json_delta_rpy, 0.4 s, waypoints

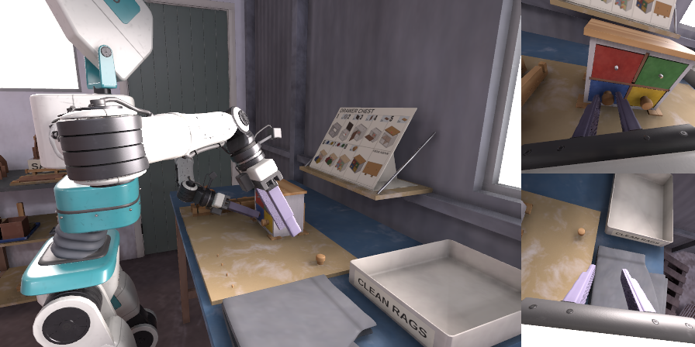R 451 -363 182, 45 -14 -88, 0 -99 15, 55. L 523 63 53, 90 -15 -40, 1 -94 35, 33. Base. Camera 168 -932 448, 35 91 -22, 93 -36 0

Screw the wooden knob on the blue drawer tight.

{"right": {"position": {"x": -0.3, "y": 0.0, "z": -0.1}, "rotation": {"roll": -0.1, "pitch": 0.0, "yaw": 0.0}}, "left": {"position": {"x": -0.1, "y": 1.4, "z": -1.0}, "rotation": {"roll": -31.0, "pitch": -0.2, "yaw": -0.6}, "grip": 0.09}, "base": {"forward": -0.1, "left": 0.0, "turn_left": 0.0}}
